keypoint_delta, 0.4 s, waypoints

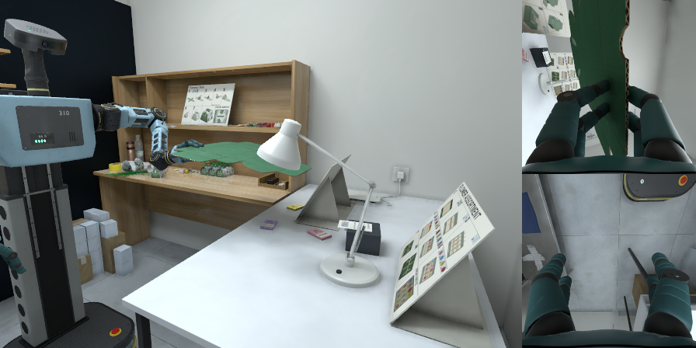R -638 377 587, 0 100 -1, 49 0 87, 112, tips 19 -66 131, 19 66 131, -19 66 131, -19 -66 131. L -256 145 1186, 90 -30 -32, -29 -95 8, 0, tips 19 8 130, 19 -5 129, -19 -4 129, -19 8 130. Base. Camera 1212, 0 21 98, 100 -1 0

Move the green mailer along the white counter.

R500500500500501499500501499t500500500i500500500m500500500r500500500 L446602383500500497500500497t500476484i500520490m500521489r500464469 B500500500
